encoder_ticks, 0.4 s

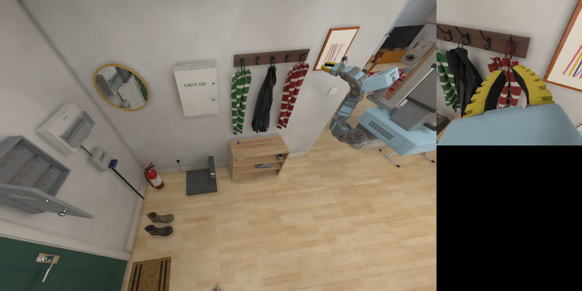R joints -4 29 26 30 -112 34 7, 682 54 1651, 96 29 -3, 28 -89 37, 16. Torso joints 324. Base. Camera -459 1099 2142, 67 -8 -74, -16 -99 -4
2007,2381,2339,2395,771,2439,2130,16,324,0,0,2048

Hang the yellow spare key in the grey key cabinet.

2048,2385,2336,2399,827,2437,2129,15,324,0,0,2048
